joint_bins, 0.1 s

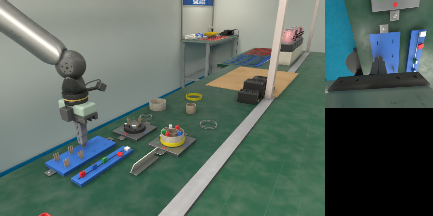R joints 36 19 -12 113 5 49 -50, 353 -322 36, 0 0 -100, -1 -100 0, 1. Torso joints 331. Base. Camera -23 -879 386, 76 53 -37, 57 -82 -1

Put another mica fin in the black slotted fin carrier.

127 127 127 127 128 130 131 0 128 128 128 128
